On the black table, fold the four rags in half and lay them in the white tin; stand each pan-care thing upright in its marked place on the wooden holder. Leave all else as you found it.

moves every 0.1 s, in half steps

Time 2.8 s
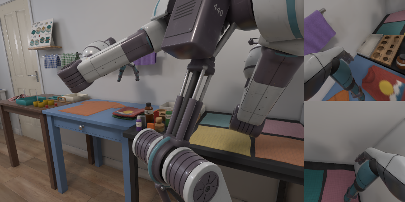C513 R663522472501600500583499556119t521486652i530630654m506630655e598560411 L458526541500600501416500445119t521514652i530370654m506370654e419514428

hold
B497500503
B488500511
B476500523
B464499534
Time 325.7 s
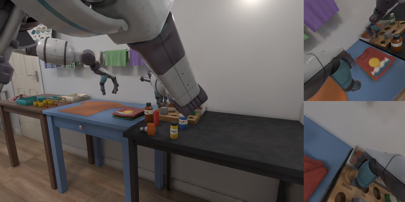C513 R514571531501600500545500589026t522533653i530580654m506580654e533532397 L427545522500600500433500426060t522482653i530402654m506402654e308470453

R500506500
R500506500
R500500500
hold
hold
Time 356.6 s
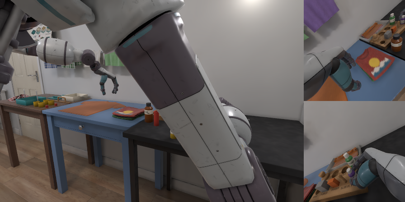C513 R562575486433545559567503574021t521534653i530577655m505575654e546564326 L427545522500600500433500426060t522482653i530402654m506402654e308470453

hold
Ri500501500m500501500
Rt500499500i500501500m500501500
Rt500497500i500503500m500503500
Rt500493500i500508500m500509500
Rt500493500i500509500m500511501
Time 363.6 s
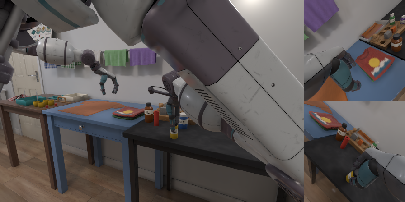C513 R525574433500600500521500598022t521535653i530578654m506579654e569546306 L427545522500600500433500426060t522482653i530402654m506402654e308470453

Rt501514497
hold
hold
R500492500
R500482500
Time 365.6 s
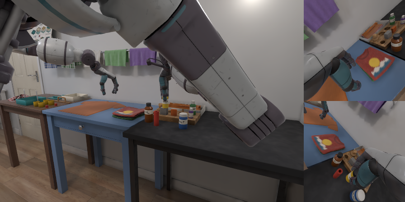C513 R517546471500600499501501600022t521536653i530577654m506578654e566539354 L427545522500600500433500426060t522482653i530402654m506402654e308470453

R480494579503488500500
R477496579501488501500
R476500578501488501500
R472504576501488499500
R469506576501488499500
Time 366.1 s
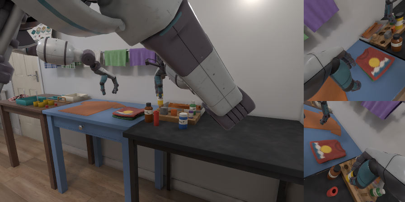C513 R510546494501600499489501599022t521536653i530577654m506578654e559535372 L427545522500600500433500426060t522482653i530402654m506402654e308470453

R467510575501488501500
R469516574501490501500
R476528569503492500500
R483538562503494500500
R493552544e479504518
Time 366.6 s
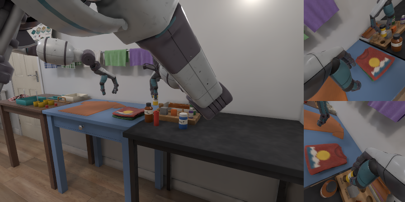C513 R503553512500600499481501598022t521536653i530577654m506578654e549531386 L427545522500600500433500426060t522482653i530402654m506402654e308470453

R499556524
R503554508
R501544501
R501534499
R500524500
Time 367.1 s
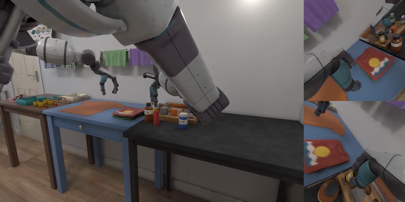C513 R503565514500600500481500598022t521536653i530577654m506578654e546535385 L427545522500600500433500426060t522482653i530402654m506402654e308470453

R500514500
hold
hold
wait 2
R500502500
hold
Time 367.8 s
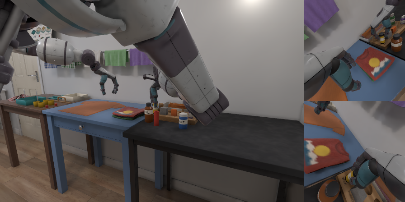C513 R503566514500600500481500598022t521536653i530577654m506578654e546536384 L427545522500600500433500426060t522482653i530402654m506402654e308470453

R499504501
R500504500
R500504500
R500504500
R500504500
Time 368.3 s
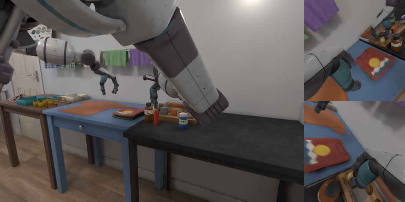C513 R503567514500600500481500598022t521536653i530577654m506578654e546536384 L427545522500600500433500426060t522482653i530402654m506402654e308470453

R500506500
R500508500
R500508500
R500508500
R500508500
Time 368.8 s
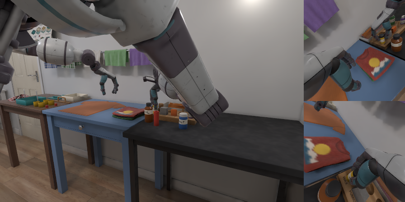C513 R503569514500600500481500598022t521536653i530577654m506578654e545537384 L427545522500600500433500426060t522482653i530402654m506402654e308470453

R499510499
R500508500
R500506500
R500504500
R500504500
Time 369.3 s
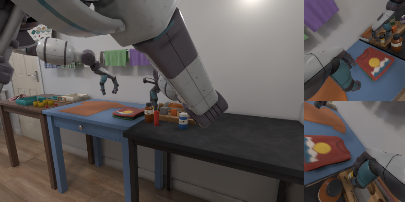C513 R503571514500600500481500598022t521536653i530577654m506578654e545537383 L427545522500600500433500426060t522482653i530402654m506402654e308470453

R500504500
R500504500
R500504500
R500506500
hold
R500500500
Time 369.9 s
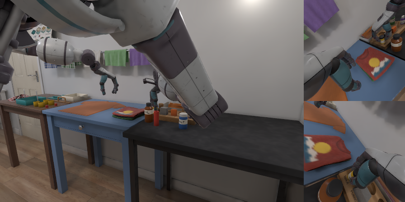C513 R503572514500600500481500598021t521536653i530577654m506578654e545538383 L427545522500600500433500426060t522482653i530402654m506402654e308470453

hold
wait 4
Rt501511498i500492498m500496499
Rt500501500i500499500m500499500
Rt500499500i500501500m500501500
hold
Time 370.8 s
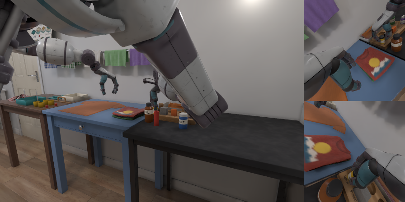C513 R503572514500600500481500598024t521534653i530578655m505579655e545538383 L427545522500600500433500426060t522482653i530402654m506402654e308470453

Rt500500499i500501500m500501500
Rt500499500i500501500m500501500
Rt500496500i500504500m500505500
Rt500492500i500511499m500510499
Rt501492500i500511500m500510500
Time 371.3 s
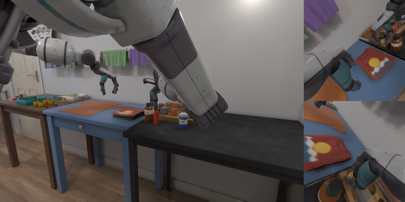C513 R503572514500600500481500598034t521530653i530583655m505585654e545538383 L427545522500600500433500426060t522482653i530402654m506402654e308470453

Rt501496500i500507500m500506500
hold
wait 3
R500492500
R499482499t500498500i500502500m500501500
R500468500t500495500i500505500m500505500
